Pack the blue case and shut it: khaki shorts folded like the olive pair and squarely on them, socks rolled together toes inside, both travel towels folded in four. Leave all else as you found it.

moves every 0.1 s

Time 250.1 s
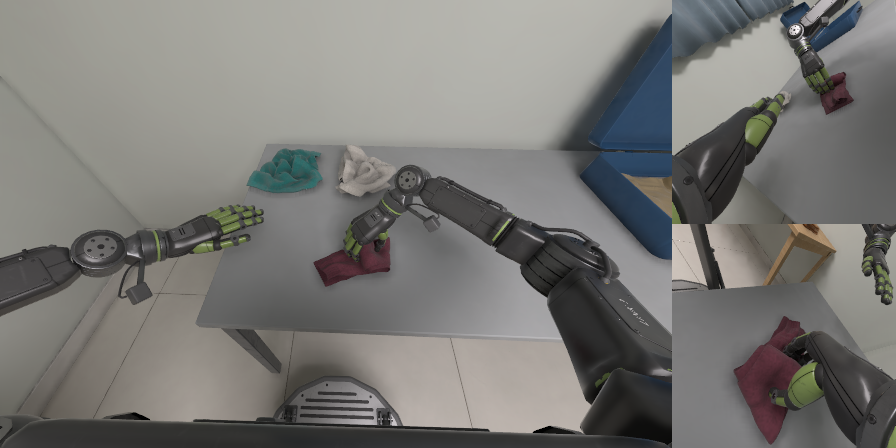C550 R518639345503600501409503458045t515519624i521578625m504580625r488577622l472579609e586586302 L438619333533591526429542444029t555396574i527357597m504347602r482355597l460377585e364560250 E501550

R503499500t500509499i500494500m500495500r500496500l500496500
R503499500t500507499i500495500m500495500r500495500l500495500
R503499500i500495500m500496500l500496500
R503499500t500505499i500495499m500495499r500495500l500496500
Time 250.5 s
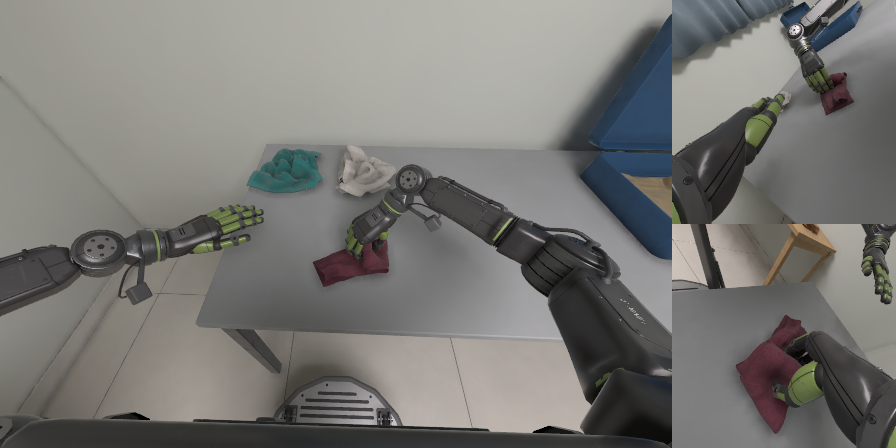C550 R519639345503600501409503458031t516528623i521572625m504575625r488572622l472574609e587586302 L438619333533591526429542444029t555396574i527357597m504347602r482355597l460377585e364560250 E501550

R503499500i500497500m500496500l500496500
R502499500t500503500i500497500r500496500
R502499500500500501500t500503500m500498500l500497500
R502499500t500503500i500497500m500498500r500497500l500497500
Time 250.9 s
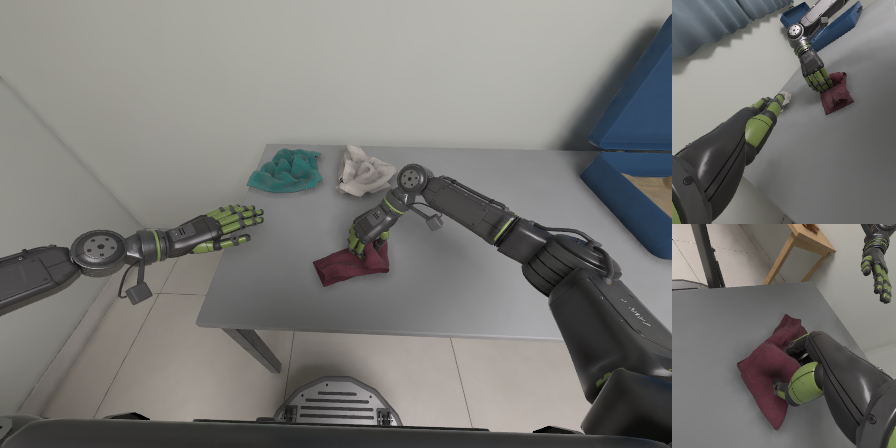C550 R520639346502600501409503458023t516531623i521568625m504570625r488567622l472569609e587586302 L438619333533591526429542444029t555396574i527357597m504347602r482355597l460377585e364560250 E501550

R503499500t500504500i500497500m500497500
R503499500m500497500r500497500l500498500
R503499500t500505499i500496499m500497499l500497500
R503499500500500501500i500496499m500497500r500497500
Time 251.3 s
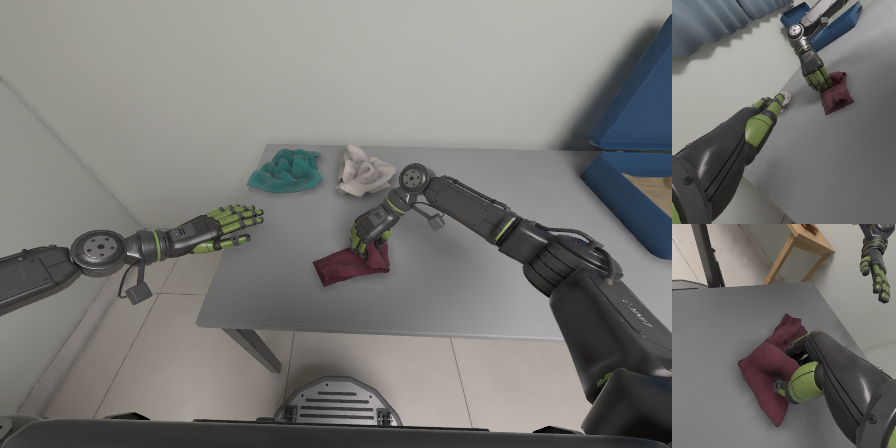C550 R521639346502600501409502458017t516534623i521565625m504567625r488564622l472566609e587586302 L438619333533591526429542444029t555396574i527357597m504347602r482355597l460377585e364560250 E501550

Rt500505499i500496499m500497500l501498500
R502499500499500501500
R503499500t500505499i500496500m500498500r500498499l500498500
Rt500505499
